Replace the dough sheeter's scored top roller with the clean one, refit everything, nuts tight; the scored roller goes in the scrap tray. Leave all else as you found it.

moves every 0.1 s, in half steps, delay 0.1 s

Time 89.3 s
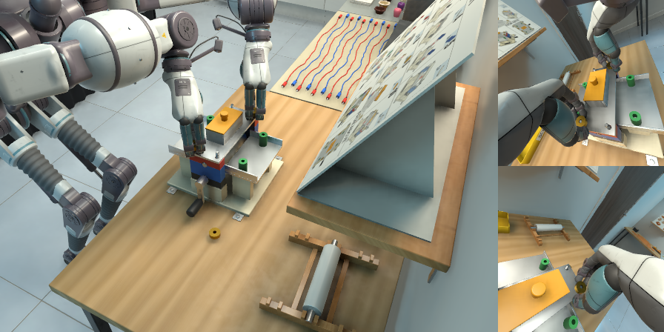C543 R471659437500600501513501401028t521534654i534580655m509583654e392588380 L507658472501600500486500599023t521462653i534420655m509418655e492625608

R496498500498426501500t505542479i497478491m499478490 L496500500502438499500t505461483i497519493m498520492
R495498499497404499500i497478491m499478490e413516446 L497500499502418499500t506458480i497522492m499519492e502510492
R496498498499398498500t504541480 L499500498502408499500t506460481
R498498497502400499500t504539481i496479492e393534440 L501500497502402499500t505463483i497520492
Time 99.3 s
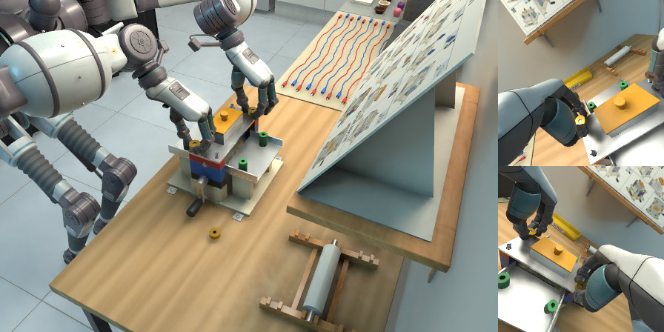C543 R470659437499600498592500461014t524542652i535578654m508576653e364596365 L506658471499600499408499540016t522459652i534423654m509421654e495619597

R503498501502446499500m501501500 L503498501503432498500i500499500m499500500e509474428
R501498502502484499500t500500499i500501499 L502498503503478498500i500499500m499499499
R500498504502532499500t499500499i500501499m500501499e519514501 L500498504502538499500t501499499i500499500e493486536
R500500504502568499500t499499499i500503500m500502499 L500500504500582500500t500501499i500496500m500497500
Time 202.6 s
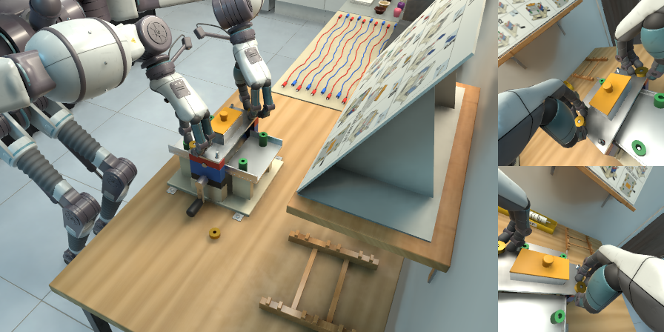C543 R470659437499600499570500428024t519538652i535582654m508582654e378590372 L505657472499600500436500576021t519460651i535421654m508416653e492622607

R498502497502414499500t502498502i499500501m501500501 L502500499502396496500t502504502i498498501m501497502
R500500496502412499500t502501502i499497501m501497501 L502498499502392496500t502489498i497506499m501506499
R500502496502412499500i499496500m501496500e429544470 L501502497502392496500t504470489i496516495m500515495e518478388
R502500496503438498500t501501500i500498500m500499500 L502500499502422496500t506459480i496523491m499520491
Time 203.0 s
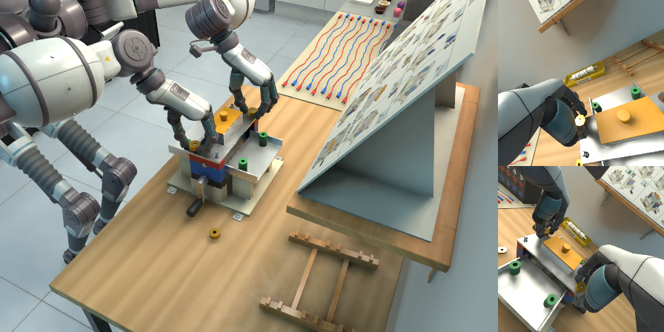C543 R470660437499600499598500482023t521537654i534581655m509581655e361598363 L505658471498600499401499516017t522457652i534420654m509418653e496618592

R500500500503472498500t501507498i499496499m500498499 Lm499517493
Rt502517494i499491497m499494497 Lt507461480i497523491m499519492
Rt503526490i498486495m499489495 L503498505502498499500t506465484i497521493m500516494
Rt503527490i498485495m499488495 Lt506461481i496523492m500518493
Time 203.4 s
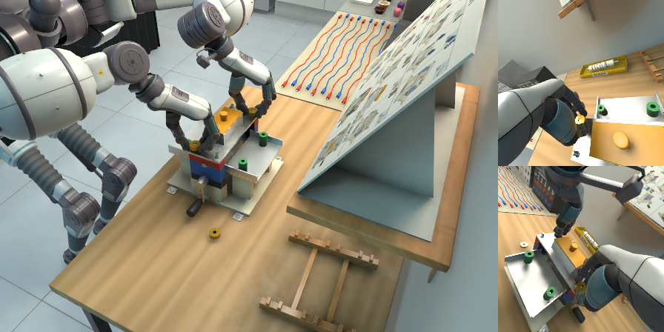C543 R470660436500600500600500502018t521541653i534579655m509579654e355602361 L505658471500600499400499492014t522455651i534422654m508420653e497616582

R501498502500514500500t504530488i497484494m500487494e510504501 L502500503502514499500t505463482m500517493
R501498502500548500500t503524491i498487496m500490496e535504508 L503500505500556500500t504465483i496521492m499516493
R502498503500576500500t504526490i498486496m500489496 L503500505498592501500t503469486i497519493m499514494
R503498505500586500500t503523491i498487496m499490496 L503500505498606501500t503475490i497515495m500511496e481522606
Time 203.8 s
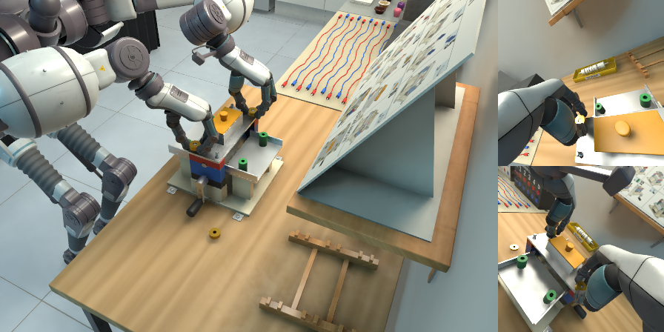C543 R470660436500600501598500481016t521542652i534578654m509578653e358603361 L505658471500600501401500516014t522455651i534422654m508420653e497616586

R504498502500586500500t504526490i497486495m499489495 L503500505498606501500t503473489i497516495m501512496e477510599
R503498501498588501500t504527490m499488495 L504502502498600501500t503472488i496517494m501512495
R503500501499592503500e600462553 L503502501497592502500i497516494e485520557
R503500501499596503500t502515495i499492498m500494498e599452563 L502502499498588504500t501484494i498509497m500507497
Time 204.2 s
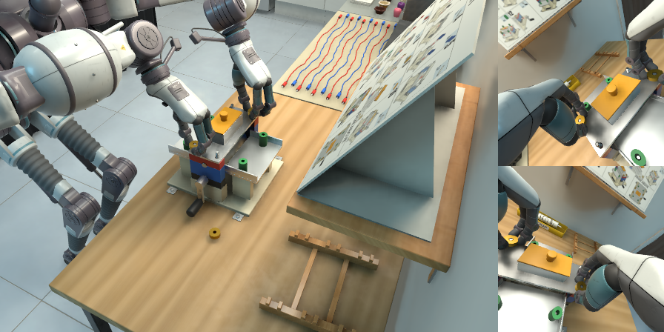C543 R470660437501600501570500428015t521542652i534578654m508578653e373598367 L505658472501600502436499577014t521456651i534422654m508420653e493619604

R503500501499600503500t500501500i500499500m500499500e594452566 L502500499498588504500t500498500i500501500m500501500
R501500502498592504500t500499500i500501500m500501500e580440569 L501500497497580502500t501500500i500499500m499500500
R500500500498556504500 L500500496497546502500t501500500i500499500m500499500
R497500499497510502500t500500499i500501500m500501500 L498500497498506501500i500498500
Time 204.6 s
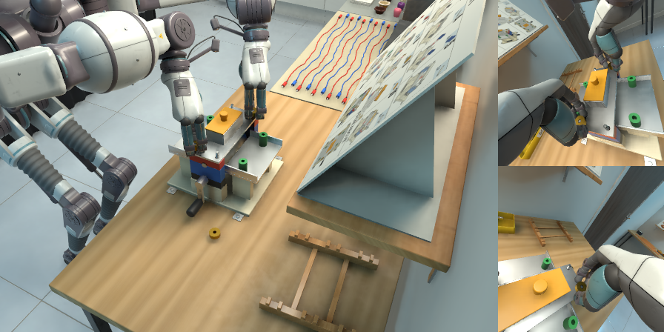C543 R471660437501600501512500401019t520540653i534579654m508579653e390589379 L506658472501600500487500599018t521459652i534422654m508419653e492624609

R496498498498458501500t500499500i500501500e469496483 L496500498501462502500t500499499i500498500m500498500
R496498498500420500500t500498500i500502500m500502500 L496500498502432499500t500500499i500497500m500497500
R496498498500402500500t500498500i500502500m500503500 L496498498502416499500i500498500e505506485
R496500498500398500500i500501500m500502499 L498498497501410497500i500499500m500499500e512518465
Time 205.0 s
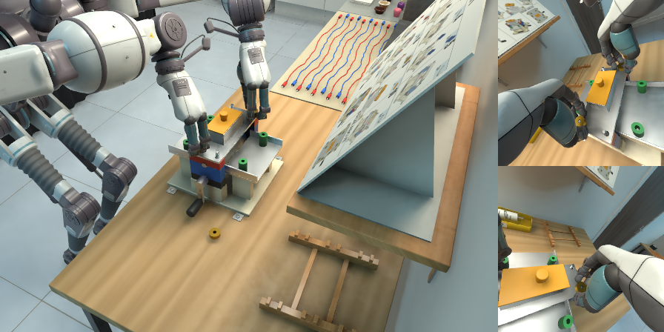C543 R471659437500600500544500410023t520538652i535581654m508581654e386587377 L506658472500600500460499592022t521461652i534419654m508416653e492622609

R498500497500402500500 L501502497501404497500m500502500
R501500497502410499500i500499500m500499500 L502500499501398497500t500501500
R498500497502414499500t501500501i499498500m501501502 L501498497501394497500t500504502i499501500m501500501e520474412
R498500497502412499500t501502501i499495500m501498502 L501498497502392496500t500501502i499504500m501502501
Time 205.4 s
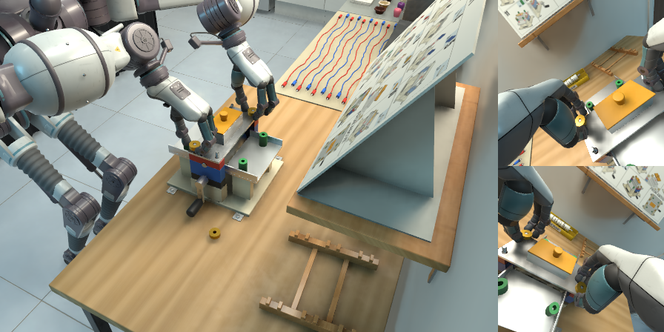C543 R471659437499600499590500456024t520537652i535581654m508582653e368594366 L505658472498600499412499547022t522460651i534418654m508417653e495624600

R500500496503416498500m501497501 L501498497504398495500i499499500m501503500e518476395
R501500497502448496500i499500500m500495500 L500498500504434495500t500498500m501505500e509476428
R500500500502488496500t501506499i499496499m500497499 L500500500502482496500t500493498i499504499m500504499e501474481
R500500504502534499500t502521493i498489496m500492496e523512503 L500498504502540499500t503475491i498514496m499512495
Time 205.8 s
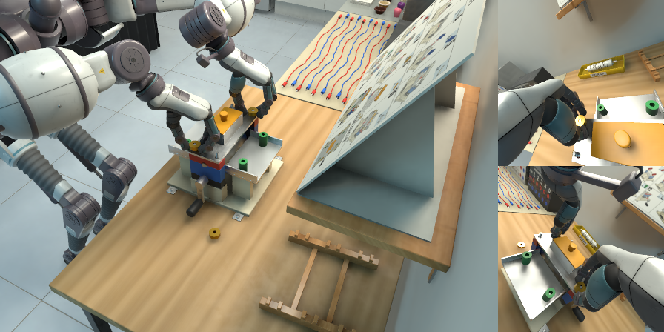C543 R470660436500600499600500499021t521538654i534580655m509580655e356602361 L505658471499600500400499495023t521461653i534418654m509418655e498619583

R500500504503568501500t503529489i498484495m499488494 L500500504500584500500t505461482i497522493m499520491
R500500504500584500500t503523492i499487496m499491496 L500500504498604501500t505459480i497523492m499522490e481520603
R502500503500586500500t504525491i498485496m500490496 L502498503497606502500t505460480i497523492
R502500503498588501500t505528489i497484495m500488495e591462542 L501498502497602502500
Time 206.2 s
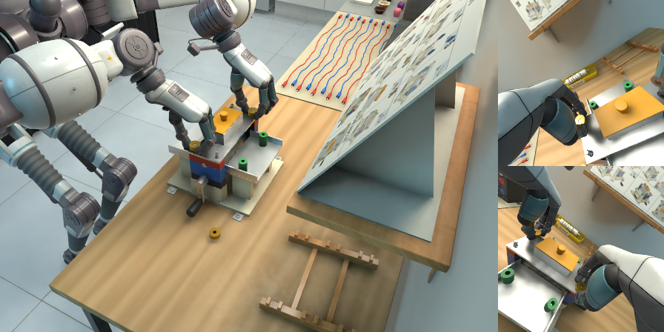C543 R470660437500600501593500462017t520541653i534579654m508578653e363602363 L505658472500600501408499539015t522456652i533421654m509420654e495620595

R501500502498594501500t504527490i497485495m500489496 L500498500497596502500t505462481i497522492m499520491
R501500502499600503500t503516495i498491498m500493498e601448562 L496500498497592502500t501476491i499514496m500511496
R501500502499602503500t500503500i500498500m500499500e600452569 L495500496498592504500t497496498i501505498m500499500
R501500502499596503500t501500500i500501500m500500499e586442573 L492498493498586504500t495500500i501504499m500495502
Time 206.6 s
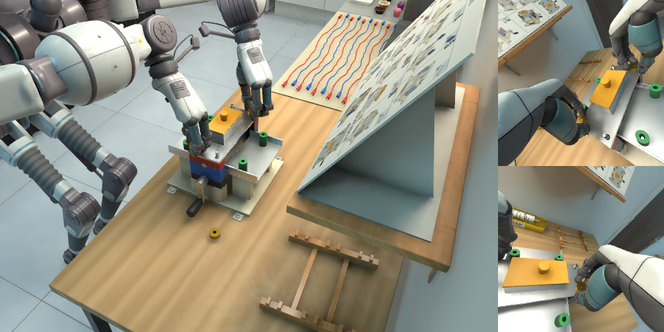C543 R471660437501600501543501410017t520541653i534578655m509578654e381595372 L507658473501600501459500591016t527457652i531415656m509425652e492625608

R501500502497560502500t501500500m500500499e553452552 L489498493498554504500i503506498m500495501
R498500501497516502500t501500500i500502500m500500499 L484498496500516504500t497499499i502508498m500496500
R495498499498460501500t502500499m500501500 L480498498502470503500t498498499i502507498m500497500
R495498499500420500500t503498499i500504500m500502500 L480496498502438503500t499499499i502507498m500497500
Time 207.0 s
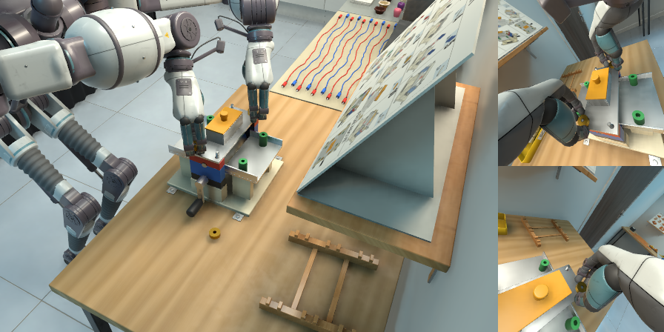C543 R471660437500600499513499401021t519538653i534580655m509580654e392586381 L508658472501600500483500599025t522461653i530411656m508420653e492628608

R492498498500400500500i500504500m500502500 L485496497501420502500i503507498m500499500
R494498497500398500500t501498500 L489498497500412500500t501498499i502508498m500501500
R498498497500402500500t500499500i500501500 L497500499502406499500t501498499i502504499
R501500497502410499500t500498501i500499500e404540450 L502500499502400499500t501500500i501501501
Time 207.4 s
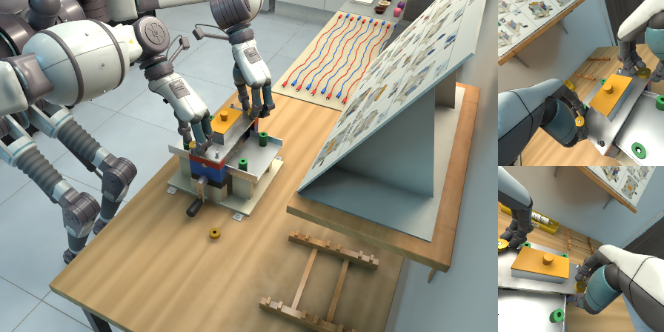C543 R470659437499600499572500431026t521536652i534584655m509583654e377592371 L505657472500600500433500574022t521460652i533419653m509416654e493624606

R501500497502414499500t501500501i499497500m500499501 L502500499502396499500t500504501i500498501m501500500
R499500498502414499500t501503501i499495500m500497501e420540466 L499498498502392496500m501500500e519472397
R498500497503418498500t500504500i500495500m500496501 L499500498504398495500t501484496i499508498m500509497
R501500497503448498500t500501500i500499500m501500500 L501498497504434495500t504466487i498517495m499518493e509474428
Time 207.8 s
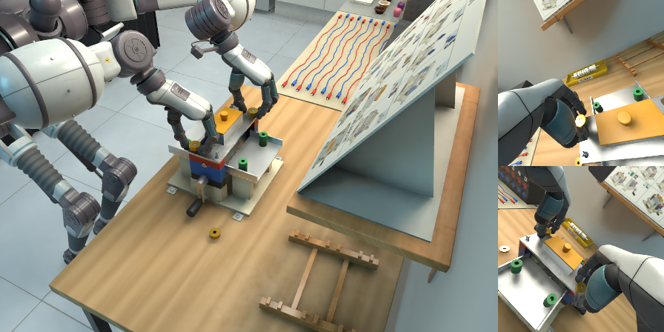C543 R470659437499600498599501485023t521537653i533580655m509581655e361599363 L505658472498600499401499512024t522462652i533417654m509417654e496620591

R502502499503488498500t501510497i499496499m500496498 L502498499503482498500t505459480i497522492m498521490
R500500504502534499500t502523492i498489496m499490495e516484507 L502498503502538499500t506462481m499520491e494488538
R500500504502566499500t503527490i498487496m499488495 L502498503500580500500t507461481i497521492m499521491
R502498503500582500500i498487496e564460527 L502498503498600501500e483516602
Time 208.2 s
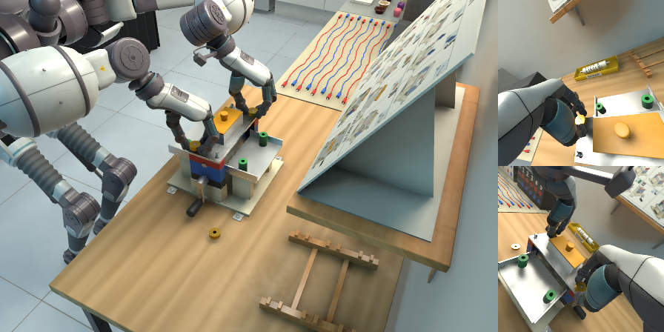C543 R470660436500600500599500484017t520541652i534578654m508579654e357602361 L505658471499600501401499512014t521456651i534421654m508421653e497617585

R502498503500584500500t505529488i498485494m500486494 L502500503497604502500
R502498503498588501500t507533486i497483494m500484493e589456545 L501500502497602502500t506462481m500519492e477526583
R503498501498594501500t508536484i497482493m499483492 L500500500497598502500t506464482i497520493
R503498501499598503500t505525491i498488496m499488495e601460559 L499500498497592502500t503476490i498513496m500512495
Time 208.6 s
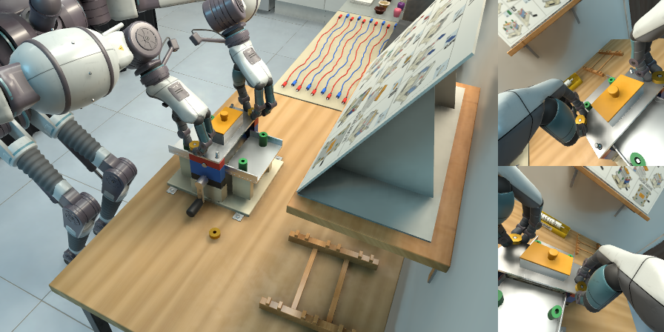C543 R470660437501600501573500431015t519542652i534577654m509579653e371595367 L506658472500600502433499574014t521456651i534421654m508421653e494621603

R503498501499602503500t501506498i499497499m500497499 L498500497497588502500t501494498i499503499m500503499
R502498499499600503500t500499500i500501500m501501500e591466565 L497498495497584502500t500501500i499499500m499500500
R502498499498566501500m501502500 L497498495498554501500
R499498498497520502500t501500500i500501500m500501500e519480521 L497498495498516501500t501499500i500498500m500499500
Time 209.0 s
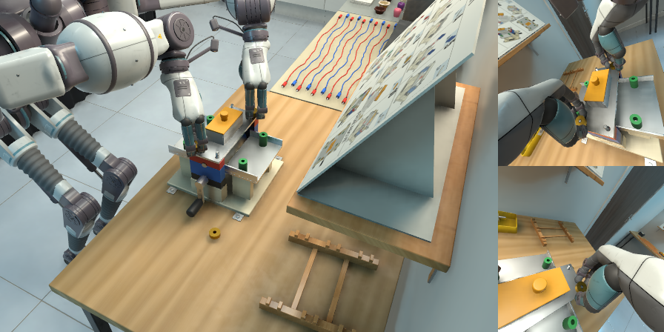C543 R471660437501600501513501401019t518540652i535578654m509580653e390589378 L506658472501600500486500599018t520460652i534421654m507421654e492626608

R498498497498464501500t501500500i500501500m500501500 L498500497501470502500t501498499
R498498497498422501500t501499500i500502500m500502500e436502461 L498500497503434501500t501498499i500498500m500498499
R496498498500400500500 L496500498502414499500m500498499
R496498498500398500500e399528438 L496498498501408497500i500501500m500499500
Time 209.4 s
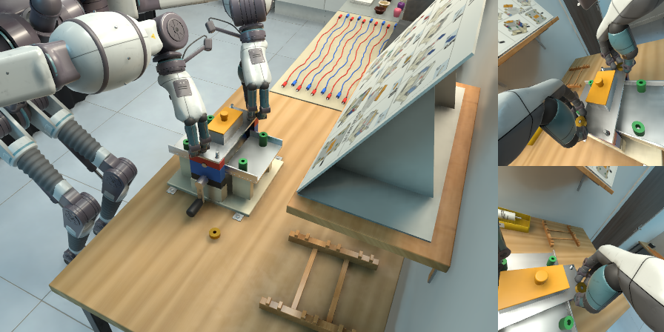C543 R471659437500600500542500409023t520538652i535580654m509582653e386587377 L506658472500600501462499592022t520461652i534419654m507419653e492625608

R497500495500402500500t499501499m500499500 L499500498501404497500t502497499i500502500m500501500
R500500496502408499500m500498500e404540450 L502498496501400497500t501503501i500497501m502497501
R499502498502414499500t502497501i499500501m500500501 L501500497502396499500t501496500i499501500m501502500
R499500498501414497500t502496502i499497501m500497501e419538464 L501500497503394498500t502479494i498509498m500509497
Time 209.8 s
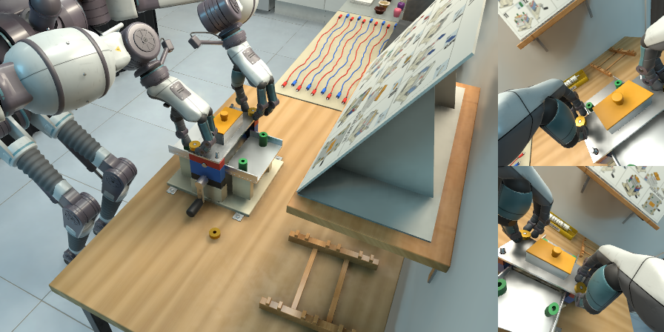C543 R471659437499600499589501455023t519538652i535581654m509581654e368594367 L506658471499600499413499549023t522461652i534418654m508417653e494621601

R500500496503416498500i499496500 L502500499504396495500t504463484i497519494m499518493
R500500496503440498500t501499500i500494500m500495500 L502498499504426495500t505460480i497521492m499519491
Ri500498500m500495500 L503498501502464496500t505460480i497522492m500519492
Rt501516496i498491497m500495497 Lm500519492
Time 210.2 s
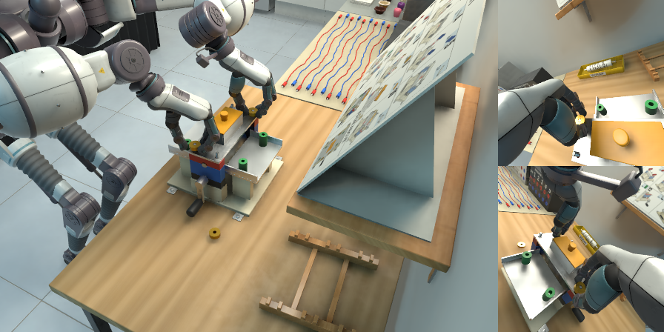C543 R470660436500600499600500499024t521534654i534579655m509578654e356600361 L505658471499600499400499495015t522456651i533421654m508420653e497618583

Rt503533489i497483494m499488494
Rt506545479i496476490m499480489
R500500500502512499500t506544479i496476490e507508500 L503498501502514499500
R501500502500546500500i496475490m499479490e533522501 L504500502500556500500
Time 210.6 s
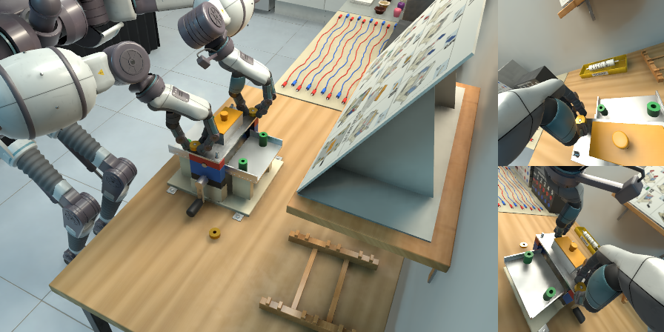C543 R470660436500600500600500501015t522541652i534577655m509576653e355601361 L505658471499600500400499492014t524456651i533421654m508421653e498618581

R501500502501576502500 L504500502498592501500
R504500502500588500500t505540481i496476490m499480490 L505500504498606501500e481520606
R504500502498586501500t504536484i495480492m500482492 L504500502498604501500t502461481e478512598
R503500501498588501500t504534486i495482494m500484493 L503500501497598502500e479510579
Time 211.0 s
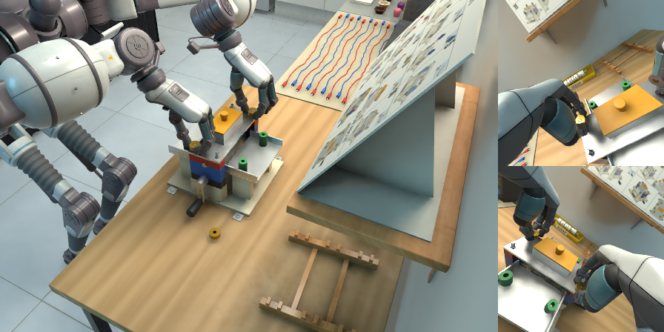C543 R470660437501600501588500453013t522541652i536575654m508576653e364602363 L505658472500600502414499551014t524456651i533421654m507422653e495620596

R503500501498592501500t504531488i495484494m500486494 L503500498497592502500
R503500501499598503500t503528489i496484494m500487494e602470556 L503500498497590502500
R503500501499600503500t503526490i497485494m500488495e597444571 L502500496497588502500
R503500501499594503500t503524491i497486495m500489495e579430572 L501498495497578502500
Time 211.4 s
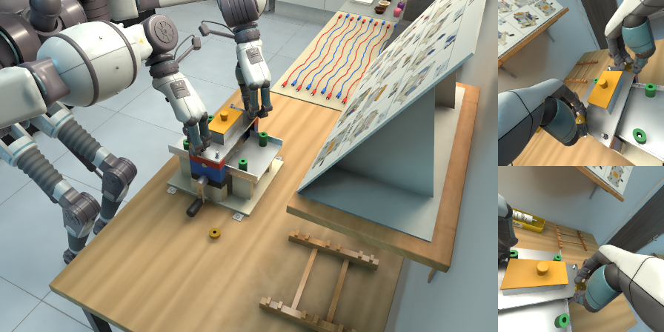C543 R471660437501600501541501409015t522541652i534576655m508576654e382596372 L506658472501600501462499593014t524456651i533422653m507422653e492623608

R501500502497560502500i497487495m500488495 L500498496497550502500t501460480
Rt503526491i497485495
Rt503527490i497484494m499485494
R499500498501500502500t504530488i496483494m499484493
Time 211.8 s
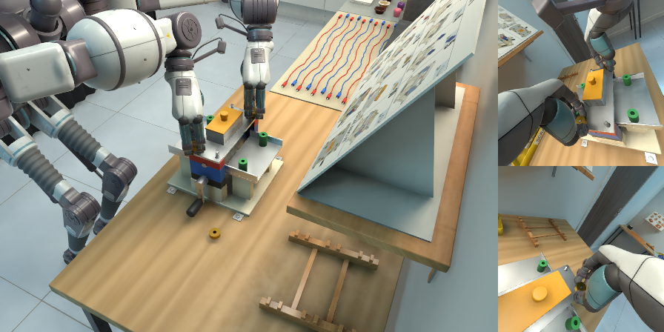C543 R471660437500600499507499400015t522541652i535576655m509576654e393588381 L506658472500600500491500600014t523457652i533422653m507422653e492627608

hold
Rt503528490i496484495m500486494 Lt501462482i498518493m500516493
Rt501514496i499492498m500493498 Lt500481493i499509497m500508497
R499500498500498500500t499500500i501500500m501500500 L498498492502496499500t500501500i499500500m500501500
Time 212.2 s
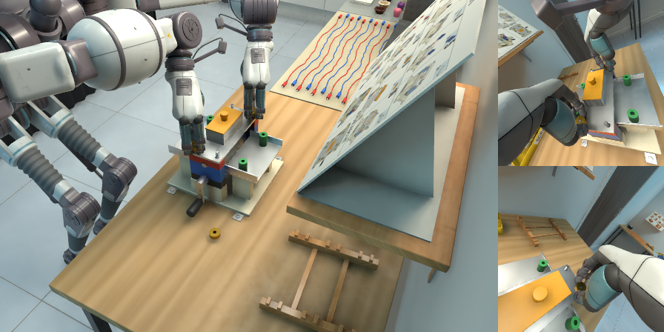C543 R471660437500600500507500400014t522541652i534576655m507576654e393588381 L506658472500600500491500600014t523457652i533422653m507422653e492627608

R499500498500496500500t500499500m500501500 Li499499500m500499500
R499500498502496499500i500501500 L497500495500494500500
R499500498502472499500t500500499m500501499e473494486 L499502498500474500500t500497499i500498500m500498500
R499500498500432500500t500500499i499502499m500502499 L498500501500444500500t501497499i500497500m500498500
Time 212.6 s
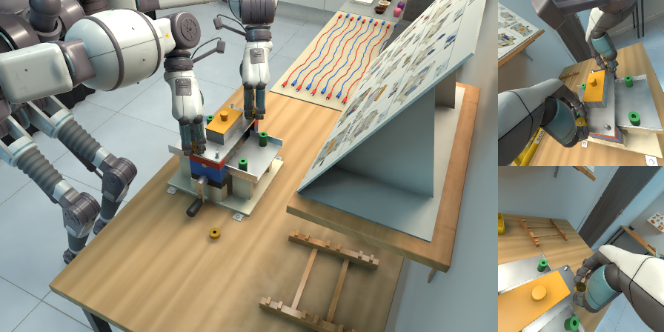C543 R471659437500600500509500400018t522539653i536577655m508577654e393588381 L506657471500600500489500599020t522462653i533422653m507421653e492626608

R496498498500406500500t500497500i500505500m500505500e416514447 L496498498502420499500t501498499m500498500
R496498498500398500500t499496500i500504500 L495500496502410499500m500499500e507484475
R498498497501400497500i500502500m500503500 L500500496502406499500m500501500
R501502497501406497500i499501500m501500500e402544446 L502502499502402499500i500501500
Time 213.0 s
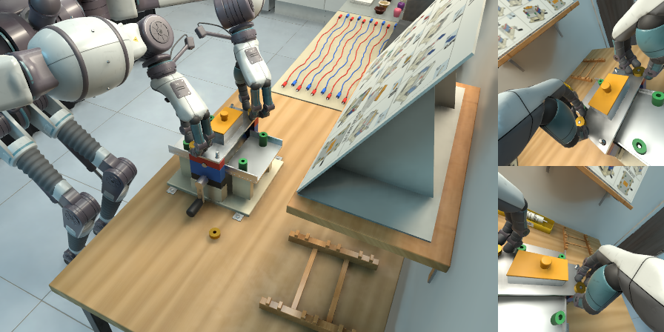C543 R470659437499600499561500420025t522536652i535581655m507582654e379589373 L505657471499600500445500584021t523461652i533419653m507418653e492623607

R501502497502414499500t500499501i499498500m502501501 L502500499502396496500t498505501i501497501m502498501e519468422
R499500498502414499500t500503501i499495500m501497501 L499500498502392496500i501500501
R500500496503412498500i499494500m501496501 L501498497502390496500t499500500i500499500m501500500e518472388
R500502496503434498500t500504500i500495500m500495500 L501500497502418496500t502479494i499509497m500510496e511474412
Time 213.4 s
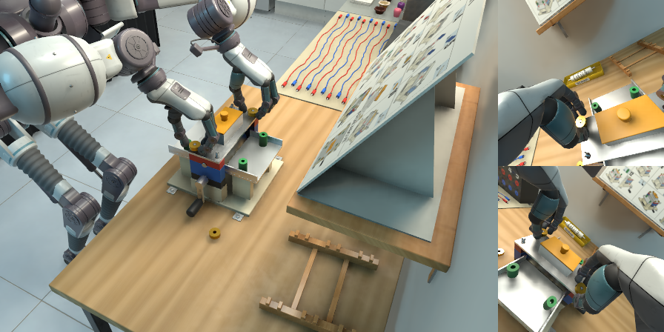C543 R470659437499600499598500479024t521536653i534579655m509581655e362597364 L506657471498600499402499519026t522464652i534418654m509417654e496619593

R500500496503472498500t500504500i500499500m500494500 Lt504462485i498517494m499519492e503474454
R500500500502498499500t501510498i499493498m499495498 L502498503503494498500t505460481i498520493m499521490e497472488
R499500503501508502500t503527490i497484494m499488494 L503496505502506499500i497517494m499521491e496476505
R500502500501510502500t505538484i496478492m499483491 L504496502502506499500t505461481i497518494e496478509
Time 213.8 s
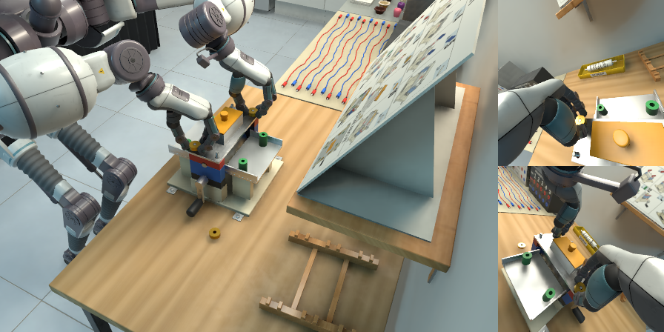C543 R471659436501600500600499499019t521538653i534578655m509577655e356602361 L505658471499600500400499495014t522457651i534422653m508421653e497614583

R500500500500510500500t504530488i497482493m499487493 L503498501501506497500
R501500502500524500500t503527490i497484494m500488495 L502498503499528498500
R501500502500550500500t503526490e534474515 L502498503500560500500
R502500503500570500500t502525490m500489495 L504500502498586501500e489538588
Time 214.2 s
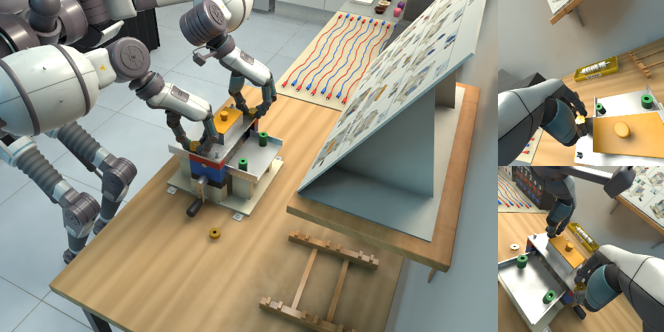C543 R470660436500600500599500490015t522541653i535577655m508576654e357601362 L505658471500600500400500505014t523456651i534422653m507421653e496612586

R502500503500578500500 L504500502498600501500
R502500503500570500500t503530488i496482494m499487494e567466532 L503498501497588502500
R501498502498542501500t504535485i496480492m499484492 L504498500497552499500
hold
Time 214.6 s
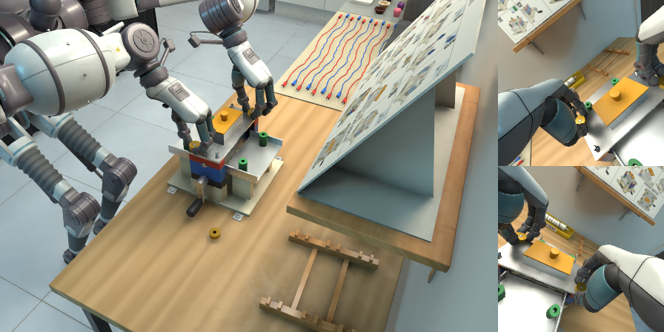C543 R471660437501600501580500440015t521541652i534576654m508576654e368594366 L506658472500600501425499566014t523456651i534423653m507422653e494619602

hold
Rt504531488i497482494m500486494
R502498499500502500500t503524491i497485495m500490496 L501498497498500501500
R502500499500530500500t503523492i497486495 L501500497499526503500e494488517
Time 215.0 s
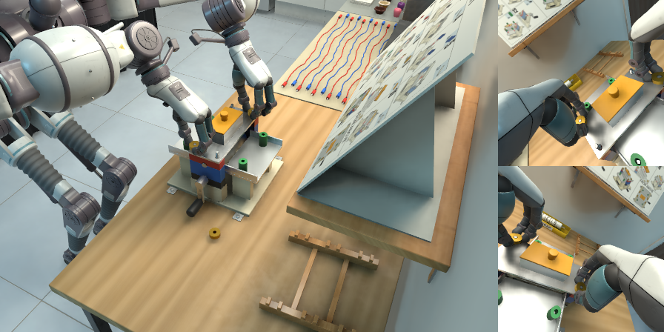C543 R471660437500600500579500438015t521541652i534576655m508576654e371593368 L506658472500600500427500568013t523456651i534423653m507422653e493620604

R503500501500566500500t502522492m500491496e568476537 L501500497501560502500
R503500501500590500500t502525491i497485495m500490496e589468554 L501498497500580500500
R503500501501596502500t503528489i497483494m500488495 L501498497498584501500
R501500502499594503500t504533486i497481493m500485493e586480556 L501498497497580502500
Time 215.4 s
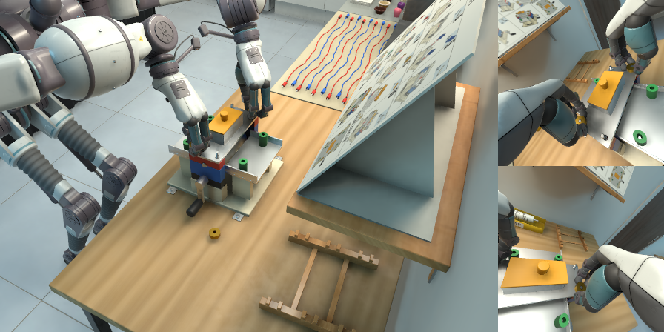C543 R471660437501600501543500410016t521540652i534576655m508576654e381589374 L506658472501600501460499592013t523456651i534423653m507422653e492620608

R500500500499564503500 L499498494498556501500
R500500500498528501500 Lt502461480i496519493m501517492
Rt506532487
L494498494
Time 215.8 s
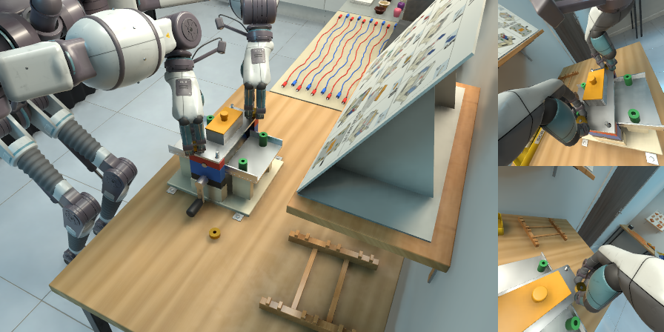C543 R471660437501600500508500400015t520541652i535575654m509577654e392587381 L507658472501600500490500600013t526457652i533422653m508424652e492624608

Rt506531488i496483494m499486494 Lt499460480m500516493
Rt506530488
R499500498500502500500t506529489i496484494
Rt506528489m499487494 L494498494500502500500
hold
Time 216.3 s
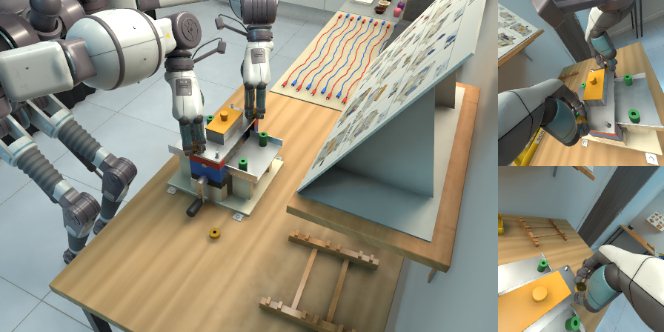C543 R471660437500600500508500400015t520541652i535576654m509577654e393587381 L507658472500600500490500600014t526457652i533422653m508423653e492624608

R496500498 Lt498460480
hold
Rt506530488i496483493m500486494
hold
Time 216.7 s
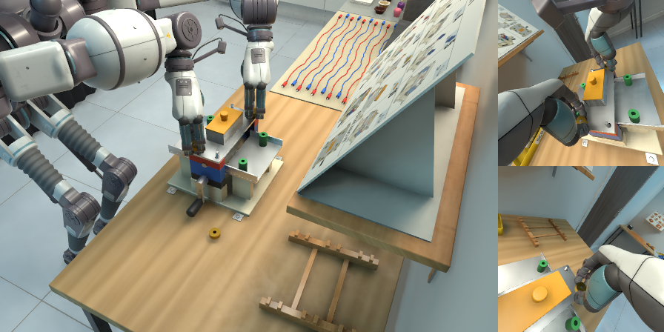C543 R471660437500600499508499400015t520541652i534576655m508576654e393587381 L507658472500600500491500600014t526457652i533422653m508423653e492624608

Rt503517495i498490497m500492497 Lt497477491i499511496m500509496
R496500498501498502500t500502500i500499500m500499500 L495498496501498502500t500498500i500501500m500501500
Rt500499500i501500500m500501500 Lt500501500i500499500m500499500
R497500499500496500500i500501500 L495500496500496500500
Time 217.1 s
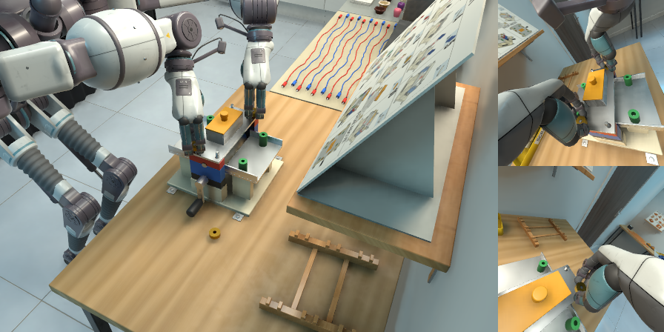C543 R471660437500600500508500400017t520540653i534577655m508577654e393587381 L507658472500600500490500599015t525458652i534422653m507423653e492624608

R497500499500480500500t500500499m500501500 L495500496502482499500t500499499i500499500m500499500
R497500499500444500500i499501500m500501500 L496500500502452499500t500498499i500498500m500499500
R496498498500414500500t500497500i500504500m500505500e422512450 L495500499502428499500t501499499i500498500m500498500
R495498496500400500500t499496500 L496500498502414499500e507506480
